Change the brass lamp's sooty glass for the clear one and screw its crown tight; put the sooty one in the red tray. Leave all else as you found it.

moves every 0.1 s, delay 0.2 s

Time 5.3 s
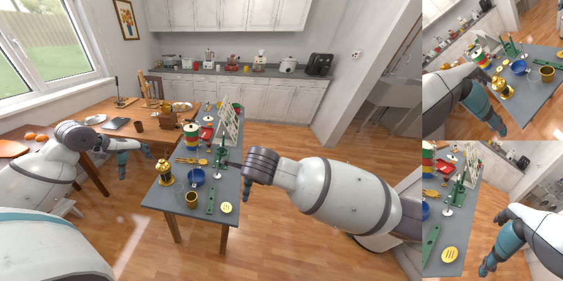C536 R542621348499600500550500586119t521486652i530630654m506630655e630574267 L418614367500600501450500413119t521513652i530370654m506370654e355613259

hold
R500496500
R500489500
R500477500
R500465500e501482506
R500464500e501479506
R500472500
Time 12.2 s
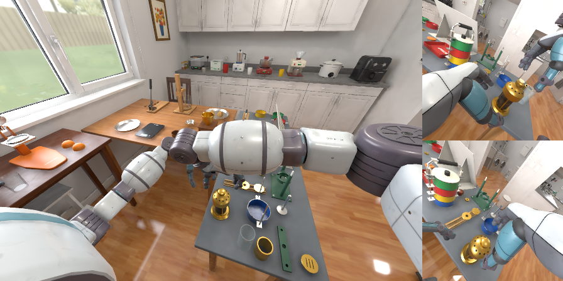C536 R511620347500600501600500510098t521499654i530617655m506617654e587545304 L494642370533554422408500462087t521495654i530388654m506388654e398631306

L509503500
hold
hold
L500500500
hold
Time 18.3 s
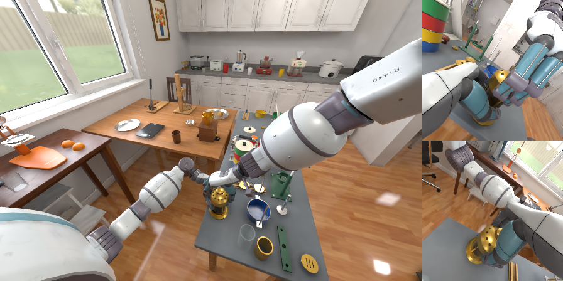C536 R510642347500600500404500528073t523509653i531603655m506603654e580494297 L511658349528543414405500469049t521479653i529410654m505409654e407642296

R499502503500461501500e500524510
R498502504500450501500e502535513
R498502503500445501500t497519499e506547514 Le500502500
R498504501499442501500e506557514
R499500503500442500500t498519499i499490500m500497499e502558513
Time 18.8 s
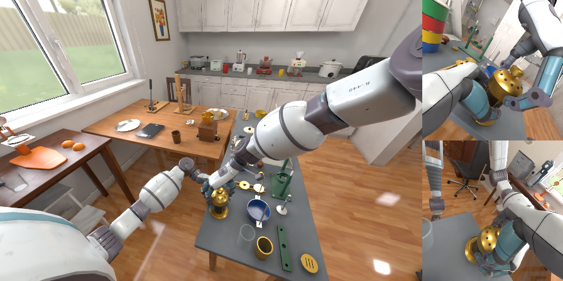C536 R510642347500600500406500466073t524509653i531603654m506602654e579502301 L511658349528543414405500469049t521479653i529410654m505409654e407641296

R498501502500442499500t499518499i499490500e495561513
R498502501500442499500t499516499e491560511
R498501503501449499500t498510500i499493500m500498500e489550508
R498502503501466499500t499501500i500498500m500499500e491534505
R498501502501483499500t499499500i500499500m500500501 Li500520495m501510498
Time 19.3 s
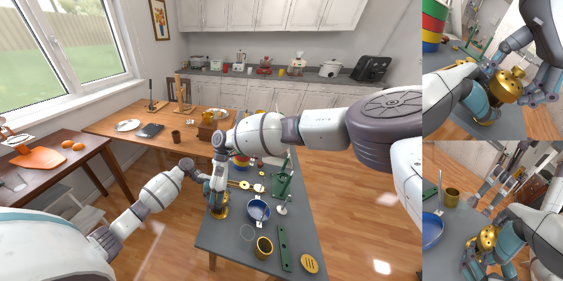C536 R511642347499600499479499402073t525510653i531604655m506603654e580530306 L511659349528543414405500469049t521479653i529410654m505409654e407642296

R499501502t499498500i500499500m500501500
Rt499498500i500499500
R500501502500500500500t499498500i500499500m500501500
Rt500495500i500501500m500504500
Rt499493500i499506500m500510500
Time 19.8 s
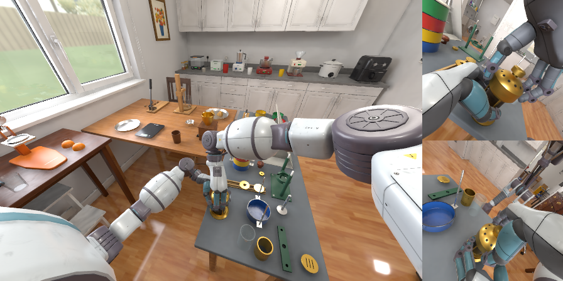C536 R511642347500600500501500400077t524508653i531608654m506605655e578539308 L511659349528543414405500469049t521479653i529410654m506409655e408642296

Rt498491500i499510500m500512500
Rt498492500i499511500m500510500
Rt498496500i500505500
R500500500500501500500
R500500500500518500500i500498500e523523492
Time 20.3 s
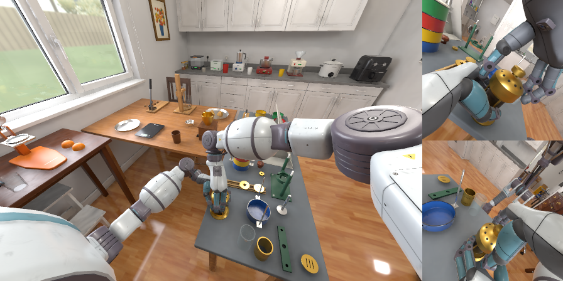C536 R511642348500600500502500400101t522497653i530620654m506618655e577539308 L511659349528543414405500469049t521479653i529410654m506409655e408642295

R500500500500539500500e543531483
R503501499500554500500
R503498501500557500500
R502499500500558501500t503498500
R500499500500558502500
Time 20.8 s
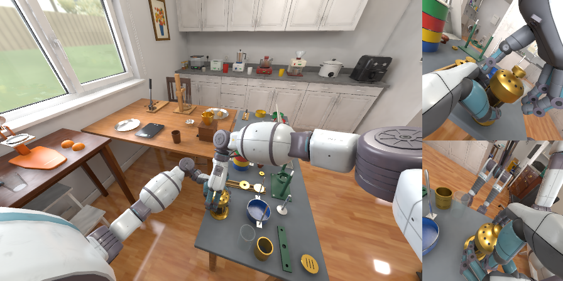C536 R510642348501600500450501414099t520499653i530618654m506619655e590546303 L511659348528543414405499469049t521479653i529410654m506409655e407642295

R501498500500557502500
R501498499500556502500e534466476
R500497499500549502500
R499498499501540502500
R498500499501534502500
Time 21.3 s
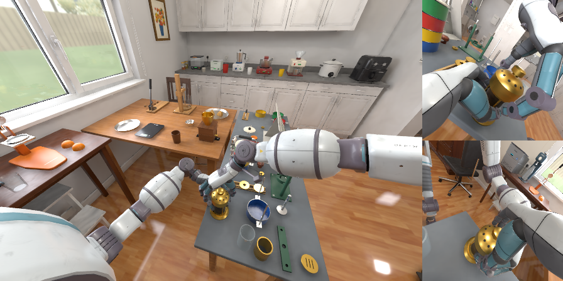C536 R510642348502600499400502495101t521497653i530618654m506619655e611538290 L511659349528543414405500469049t521479653i529410654m506409655e407642295

R498499499501531501500
R500499499500525501500
R501499500500519500500m499500500
R502501500500516500500
R502500501500516500500e448461509 L501500500500499500500
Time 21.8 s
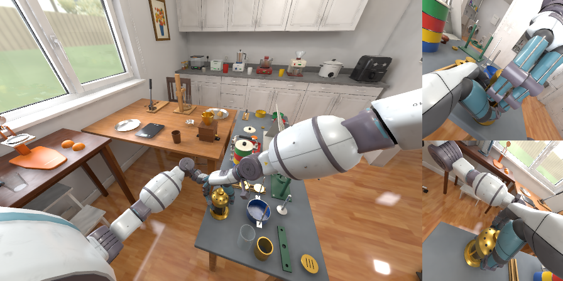C536 R510642348500600500412500547101t521497653i530618654m507618655e601507292 L511659349528543414405500469049t521479653i529410654m506409655e408642296

R501500501500517500500e455472507
R501500501500517499500m499501500e469481504 Lt504467492i500521495
R501501500500517498500e478489503
R501500500500521499500e479488502
R501500500500525499500e475489503
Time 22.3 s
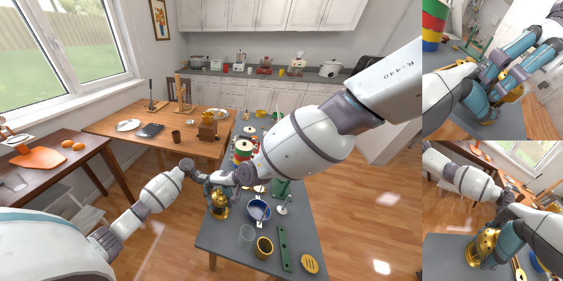C536 R511642348499600500429500570101t521497653i530618654m505618655e580491296 L512659349529542414405500468049t522479653i530410654m506409655e408642295

R501500500500527499500e473489503
R500500499500529499500e475494504
R500501499500534499500e481499505
R501500500500540499500e490509507
R500501499500545500500e506525510
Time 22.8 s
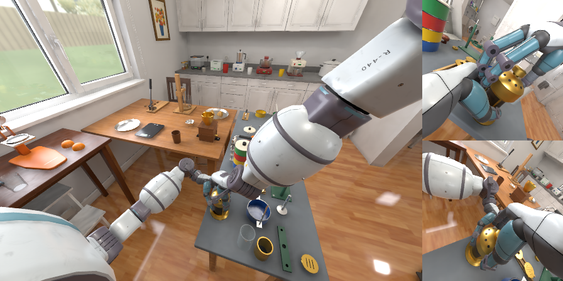C536 R511641348499600500467500594101t521497653i530618654m505619655e569487297 L512659349529543414405500468049t522479653i530410654m506409655e408642295

R499500499500549500500e524542512 L500500500
R499500498500551499500e535564514
R499500499500551499500e535578514
R499500500500549499500e527586512
R499500501500546499500e520590508
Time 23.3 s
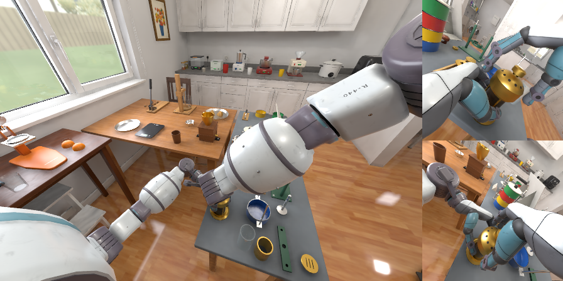C536 R511641348500600500547500588101t521497653i530618654m505619655e576502302 L511659349529543414405500468049t522479653i530410654m506409655e408642295

R499501500500545499500e512594504
R499500501501540499500t500502500i500496500m501497500e506584499
R500501502501527500500t500505500i500493500m501494500e501558497
R500502502501514500500t500509500i500490500m500491500e499532498
R500500501501506500500t500510500i500490500m500490500
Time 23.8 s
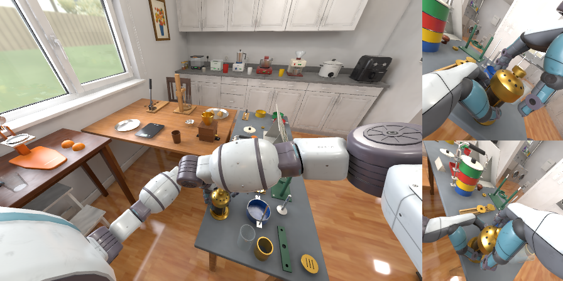C536 R510641347500600499595500531098t522498653i530616654m506617655e586545305 L511659349529543414405500468049t522479653i530410654m506409655e408642295

Rt500510500i500494500m500489500
R500500501t500503500i500499500m500495500
Rt500503500m500501500
R499500501500492500500t500508500i500493500m500497499e506506497
R500500501500471500500t501520499i500485500m500492499e519500491
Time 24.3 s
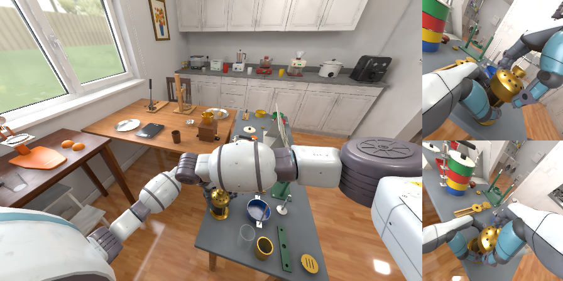C536 R511641348500600500597500524077t522509654i530607654m506606655e586553304 L511659349529543414405500468049t522479653i530410654m506409655e408642295

R501501500500453500500t502531496i499477498m500487498
R501500500500444501500e537468484
R501500500500443501500t503532495i499478497m501488498e540464481
R501500500500443501500t502530496i500480498e542466477
R501500501500443501500t502529497i500482499m501490499e542469474
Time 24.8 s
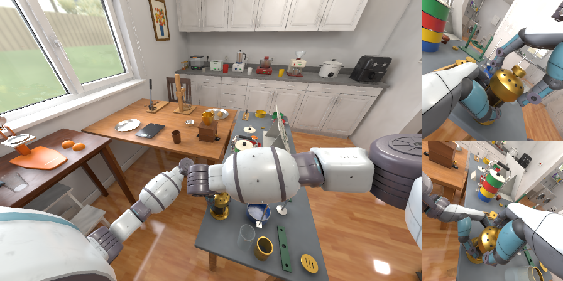C536 R510641348501600499563500578073t521511653i530604654m505604654e595549300 L511659349529543414405500468049t522479653i530410654m506409655e408642295

R501500501500442502500t502526497i500485499m500492499e540470472
R501501501500444502500t502524498i500487499m500493499e530468476
R501501501499448502500t501522498i500489499m500494499
R500501502499452501500t501521499i499490500m501495500e497454495 Lt502468492m500511497
R499501503499457502500t500520499m501496500e475441506
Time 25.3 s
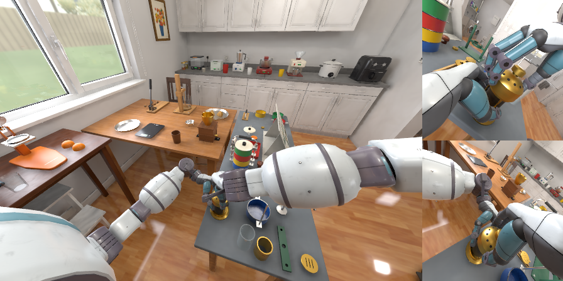C536 R510641347501600500470500595073t522509653i530603654m505603654e613531289 L511659349529543414405500468049t522479653i530410654m506409655e407642295

R499501503499461502500t500520499i500491500e449431516
R500502504499464501500
R499501505500462501500e421445522
R499501505500458501500t499521499i499491499e434470519
R500502503499453500500e458496516
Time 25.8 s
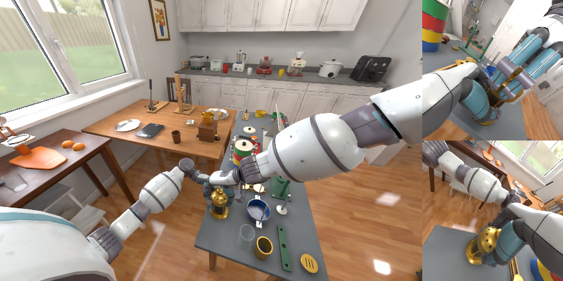C536 R510641347500600501414500552074t523508653i531602655m506602654e597502293 L511659349529543414405500468049t521479653i530410654m506409655e408642296

R501502502499450500500e481516514
R500501504499448500500e496531514
R499502503499446500500t498520499i499490499m500496499e504544514 Le501500499
R498502503500444500500e507553514
R498503503500443500500e504559514
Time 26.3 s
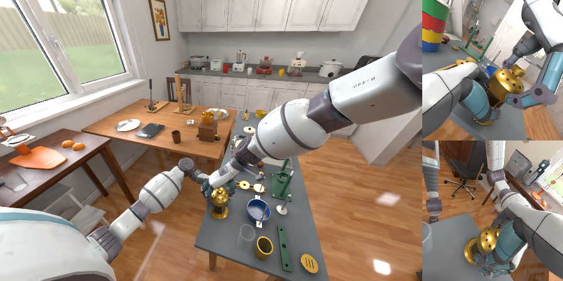C536 R510640347500600500405500469073t525508653i530602654m506602655e579500300 L511659349529543414405500468049t521479653i530411654m506409655e407642296

R498502503500443499500e498562514
R498503503500443499500e494563512
R497502504500446499500t497515500i499492500m500497500e489556510
R497502503500462499500t499504500i500497500m500498500e489539507
R496502502500479499500t500498500i500499500m500499500e491521504
